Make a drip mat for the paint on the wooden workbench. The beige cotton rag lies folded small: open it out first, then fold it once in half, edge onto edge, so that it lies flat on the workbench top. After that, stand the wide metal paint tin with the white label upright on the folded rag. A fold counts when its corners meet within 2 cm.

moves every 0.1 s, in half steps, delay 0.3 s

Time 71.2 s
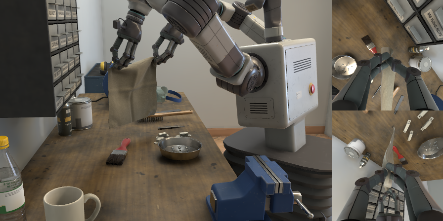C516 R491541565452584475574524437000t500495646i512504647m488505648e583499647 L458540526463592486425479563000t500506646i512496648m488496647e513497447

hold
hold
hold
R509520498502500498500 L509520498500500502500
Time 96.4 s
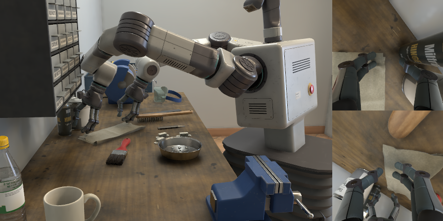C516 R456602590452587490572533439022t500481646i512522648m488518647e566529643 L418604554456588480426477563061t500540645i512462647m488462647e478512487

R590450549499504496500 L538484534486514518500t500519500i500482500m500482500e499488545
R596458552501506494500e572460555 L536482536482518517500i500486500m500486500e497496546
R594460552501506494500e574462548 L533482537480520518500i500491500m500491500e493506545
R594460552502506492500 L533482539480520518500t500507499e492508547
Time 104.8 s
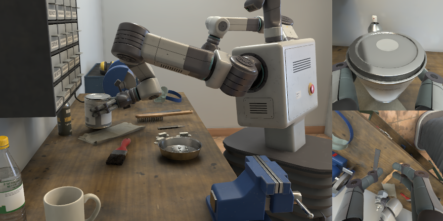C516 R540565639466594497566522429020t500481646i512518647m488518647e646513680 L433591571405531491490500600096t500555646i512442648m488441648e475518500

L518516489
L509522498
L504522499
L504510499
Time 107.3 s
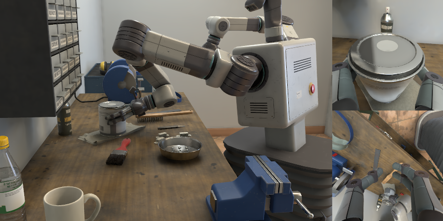C516 R541566639466594497566522429020t500481646i512518647m488518647e646513680 L444597566405531491490500599102t500558646i512440647m488439647e474519502

Lt500504500i500500499m500500499
Lt500507500i500498499m500498499
Lm500498499
Lt500506499i500495499m500496499
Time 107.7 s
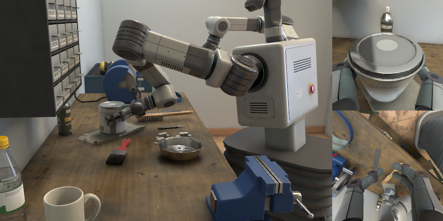C516 R541566639466594497566522428020t500481646i512518647m488518647e646513680 L444597566405531491490500599108t500561646i512437648m488436648e474519502

hold
hold
Lt500501500i500498500m500498500
hold
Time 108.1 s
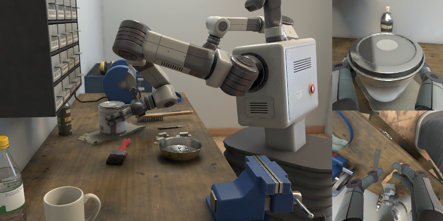C516 R541566639466594497566522429020t500481646i512518647m488518647e646513680 L444597566405531491490500599118t500568646i512434647m488433647e474519502

hold
Lt500503500i500497500m500498500
Li500498500m500498500
Lt500502500
hold
Lt500502500i500497500m500497500
hold
Lt500502500
hold
L509486498500500498500
L518468500500500492500
L530450502501500484500e508482469
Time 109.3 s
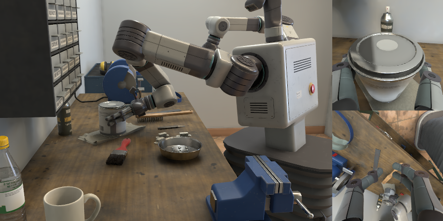C516 R541566639466594497566522429020t500481646i512518647m488518647e646513680 L444597566405531491490500599126t500575645i512426647m488426646e474519502

L540438502502500480500e510478459
L545428501502500478500e513476456
L544428503502500478500
L546428503503500476500
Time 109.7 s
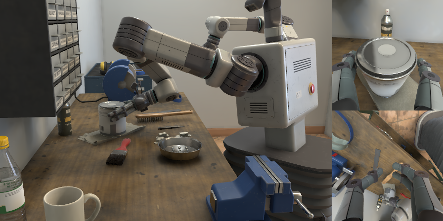C516 R541566639466594497566522429020t500481646i512518647m488518647e646513680 L448592566407536491490500599126t500575645i512426647m488426647e475517499

L544428503502498478500
L538434502502498480500
L530450502501500484500e507492487
L520468500500500490500
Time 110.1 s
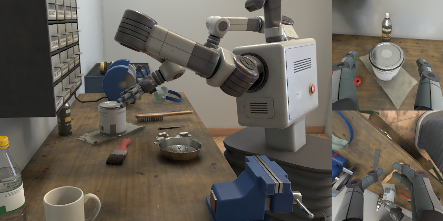C516 R541566639466594497566522429020t500481646i512518647m488518647e646513680 L457578567415551492490500600126t500575645i512426647m488426647e478511490

L508486500
hold
hold
hold
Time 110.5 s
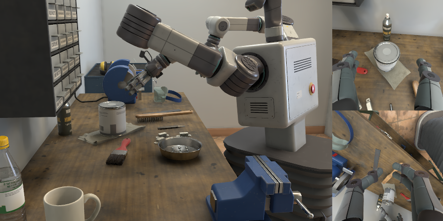C516 R541565639466594497566522429020t500481646i512518647m488518647e646513680 L464567567421561492490500599126t500575645i512426647m488426647e480508486

R502496498
hold
L501498496
hold
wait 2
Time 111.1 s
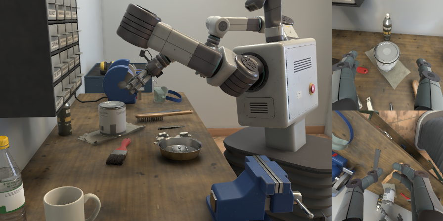C516 R541565639466594497566522429020t500481646i512518647m488518647e646513680 L464567568422561492490500599126t500575645i512426647m488426647e480508486

hold
hold
hold
hold
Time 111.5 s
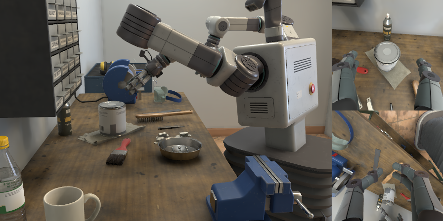C516 R541565639466594497566522429020t500481646i512518647m488518647e646513680 L464567567422561492490500599126t500575645i512426647m488426647e480508486

hold
hold
hold
hold
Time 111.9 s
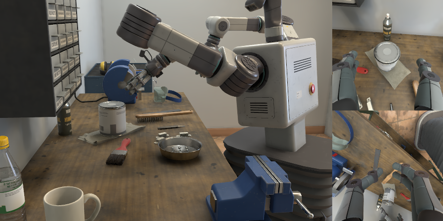C516 R541565639466594497566522429020t500481646i512518647m488518647e646513680 L464567567422561492490500599126t500575645i512426647m488426647e480508486

done
